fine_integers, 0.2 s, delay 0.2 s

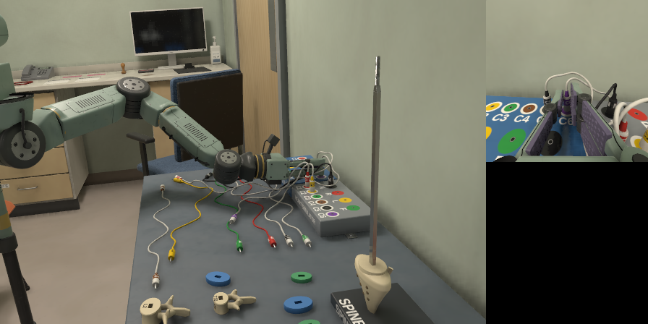R 964 40 833, 99 5 -11, 6 -100 2, 12. Base. Camera 608 -1082 1221, 13 94 -30, 99 -16 -6
96392,3961,83348,-23223,-827,-20762,1207,0,0,0

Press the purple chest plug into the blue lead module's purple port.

96387,3987,83334,-23221,-848,-20753,2,-3,5,2
